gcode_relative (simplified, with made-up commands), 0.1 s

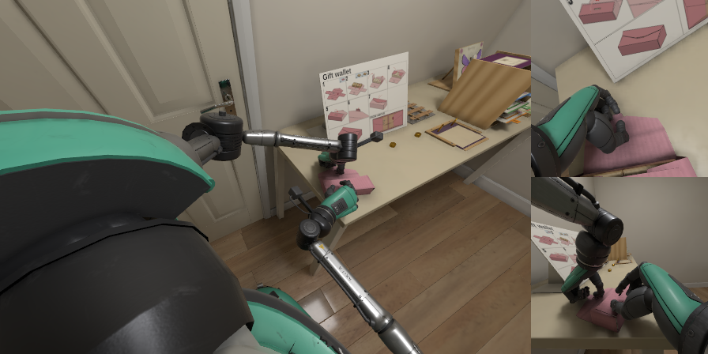R 490 163 53, 74 41 -53, 67 -55 50, 6, tips 15 32 124, 16 62 126, 6 44 75, -9 40 66, -22 39 60. L 605 221 -3, 17 -20 -96, -52 -85 9, 6, tips 18 -32 105, 18 -61 107, 6 -44 73, -10 -40 65, -21 -39 59. Base. Head 45 45. Camera 101 57 515, 43 50 -75, 70 -71 -7

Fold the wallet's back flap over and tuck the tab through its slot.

T1 G91 G1 X0.0 Y0.0 Z0.0 A0.0 B0.0 C0.0 S13.6
T2 G91 G1 X-0.4 Y-0.6 Z0.1 A0.7 B-0.6 C0.2 S6.4
T2 M100 (thumb) -1.1 1.0 1.1
T2 M100 (index) -0.6 -1.5 1.3
T2 M100 (middle) -0.3 0.0 1.5
T2 M100 (ring) 0.1 -0.2 0.9
